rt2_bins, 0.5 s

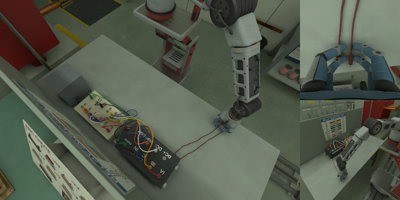R 402 649 14, 1 1 -100, -17 -98 -1, 16, tips 18 -16 146, 18 16 145, -18 16 145, -18 -16 146. Base. Camera 862 500 830, -36 -28 -89, -64 77 1

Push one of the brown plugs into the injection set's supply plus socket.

0 128 128 128 128 128 128 235 128 139 126 128 119 127 128 120 127 128 138 126 128 128 128
